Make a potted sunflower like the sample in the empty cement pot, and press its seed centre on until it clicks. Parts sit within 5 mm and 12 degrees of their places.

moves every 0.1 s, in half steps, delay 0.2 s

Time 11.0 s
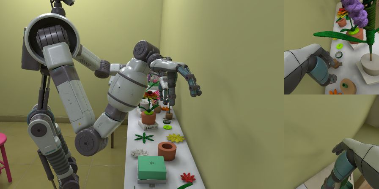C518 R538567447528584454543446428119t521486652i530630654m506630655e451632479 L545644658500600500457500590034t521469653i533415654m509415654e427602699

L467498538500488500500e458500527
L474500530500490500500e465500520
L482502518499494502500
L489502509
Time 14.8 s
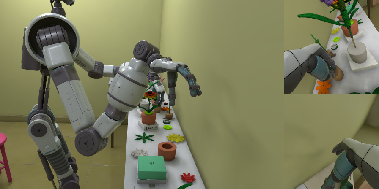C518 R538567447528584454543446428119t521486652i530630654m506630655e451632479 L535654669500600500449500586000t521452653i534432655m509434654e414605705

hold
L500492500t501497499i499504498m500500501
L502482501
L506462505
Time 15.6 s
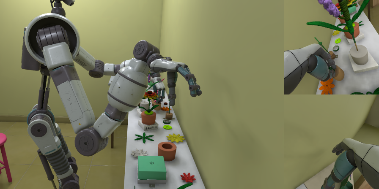C518 R538567447528584454543446428119t521486652i530630654m506630655e451632479 L536646670501600500449500586000t521452653i534432654m509434654e415603707

L535396509500496500500
L535396499500494500500
L534396487500492500500
L532398472500490500500e543458500
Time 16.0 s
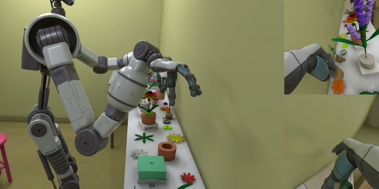C518 R538567447528584453543446428119t521486652i530630654m506630655e451632479 L542625673500600500446500584000t521452653i534432654m509434654e423594708

L529404457500490500500e542460497
L525414437500488500500
L522426422500488500500
L517440409500486500500
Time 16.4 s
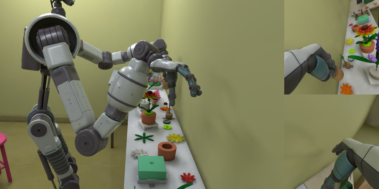C518 R538567447528584453543446428119t521486652i530630654m506630655e451632479 L549603668500600500441500581000t521452653i534432654m509434654e432585708

L511452401500486500500
L506466395501486498500t502495499
L503478392500488497500i498505499m500501500
L500488389498488499500t503494499
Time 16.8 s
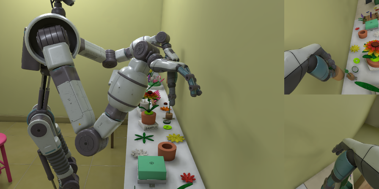C518 R538567447528584453543446428119t521486652i530630654m506630655e451632479 L552590649500600500433500574000t521452653i534432654m509434654e441582703

L497494390500488500500t502494498i498506498
L496502388500488500500
L494508390498488499500
L491514390498490499500
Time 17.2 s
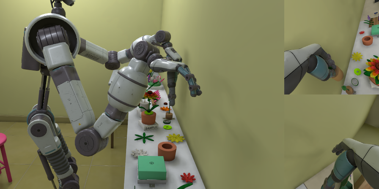C518 R538567447528584453543446428119t521486652i530630654m506630655e451632479 L552587629500600500427500568000t522452653i534432655m509434654e447584695

L491516390500490500500
L490522392500490500500
L489524390500490500500
L487528392498490499500
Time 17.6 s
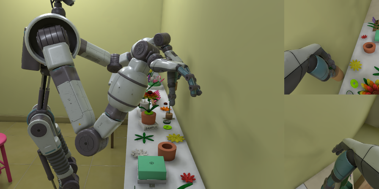C518 R538567447528584453543446428119t521486652i530630654m506630655e451632479 L551589603500600500421500561000t521452653i534432655m509434654e454587684

L488530395498490499500
L486534396500492500500
L486534396500492500500t502495499
L485538395501490498500t502496499i499505499e515518436
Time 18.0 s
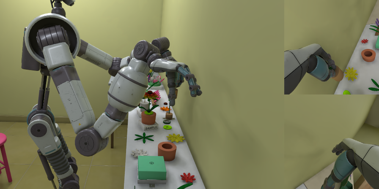C518 R538567447528584453543446428119t521486652i530630654m506630655e451632479 L549594582500600500417500556000t521452653i534432655m509434654e458592671

L485542398500490497500i499504499m501500500e513518435
L484544399498492499500t502495498i499505498
L484546402500492500500t502494498i499506498
L484548402500492500500e514504441
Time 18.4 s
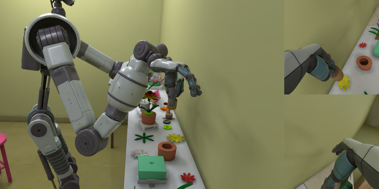C518 R538567447528584453543446428119t521486652i530630654m506630654e451632479 L545603558500600500413500549000t522452653i534432655m509434654e462596657

L484550402498492499500m499500500e526472464
L486556406498492499500e535450477
L485562413498492499500e539442476
L487570429500494500500e537444479
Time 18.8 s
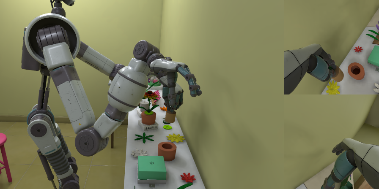C518 R538567447528584454543446428119t521486652i530630654m506630655e451632479 L541614536500600500410500543000t522452653i534432655m509434654e465596644

L490572444498496499500e533446483
L495562469e521458494
L498548490e507484498
L500526500
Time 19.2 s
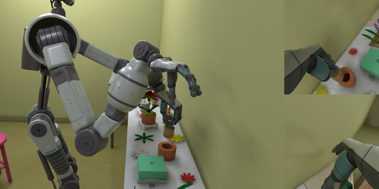C518 R538567447528584453543446428119t521486652i530630654m506630655e451632479 L539628520500600500408500539000t522452653i534433655m509434654e473584639

L499510502499500502500t502495499i498505498
Lt502496499i498504498
hold
hold
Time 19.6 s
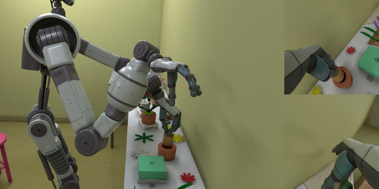C518 R538567447528584454543446428119t521486652i530630654m506630655e451632479 L538635519500600500408500539000t522452653i534433655m509434654e474582639

L499504502497500497500
L495508503494500495500
L493512502492500493500
L495510503494500492500
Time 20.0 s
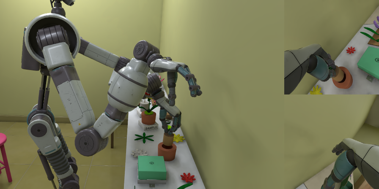C518 R538567447528584454543446428119t521486652i530630654m506630655e451632479 L538635518501600499408501539000t522452653i533432655m508434654e474583639

L496510502
L497512500497500497500
L498512499
L500512500
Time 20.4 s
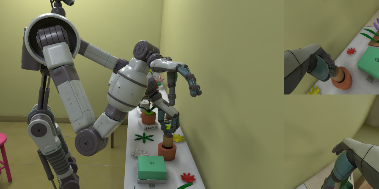C518 R538567447528584454543446428119t521486652i530630654m506630655e451632479 L537637519505600495408507539000t522452653i533432655m508434654e471586642

L500510500
L500512500
L500512500
L500510500
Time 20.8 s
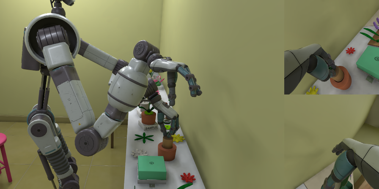C518 R538567447528584454543446428119t521486652i530630654m506630655e451632479 L537639519506600494408508539000t522452653i533432655m508434654e470588642

L500510500
L500512500
L500512500
L500512500
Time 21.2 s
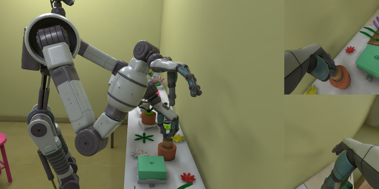C518 R538567447528584454543446428119t521486652i530630654m506630655e451632479 L537641519506600494408508539000t522452653i533432655m508434654e470589642

L500512500t501496499e500500503
L500512500
L500510500
L500510500
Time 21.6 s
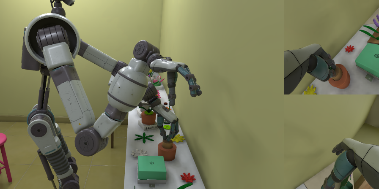C518 R538567447528584454543446428119t521486652i530630654m506630655e451632479 L537645519506600494408508539000t522452653i533432655m508434654e469590642

L500512500
L499512502
L499512502
L500510500
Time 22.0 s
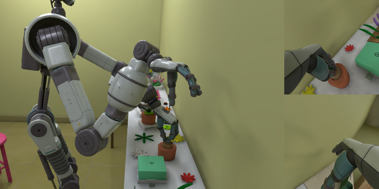C518 R538567447528584454543446428119t521486652i530630654m506630655e451632479 L537647519506600494408508539000t522452653i533432655m508434654e469591642

L500510500
L500512500
L500512500
L500512500
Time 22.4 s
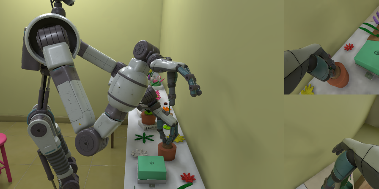C518 R538567447528584454543446428119t521486652i530630654m506630655e451632479 L537649519506600494408508539000t522452653i533432655m508434654e468592642

L500510500
L500510500
L500506500
L500500500t500495499i499505498
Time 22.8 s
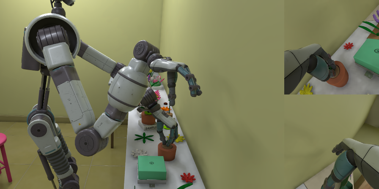C518 R538567447528584454543446428119t521486652i530630654m506630655e451632479 L537652519506600494408508539000t522452653i533432655m508434654e468594641

hold
hold
Li500503499m500502499
hold
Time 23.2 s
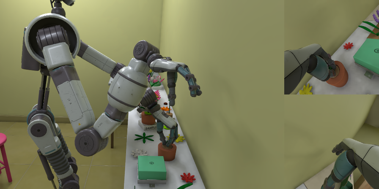C518 R538567447528584454543446428119t521486652i530630654m506630655e451632479 L537652519506600494408508539000t521452653i534432654m508434654e467594641

hold
Lm500501499
Lt500501499i499498500m500496500
Lt500509500i501491501m501489501
Lt500513500i499489500m500487500
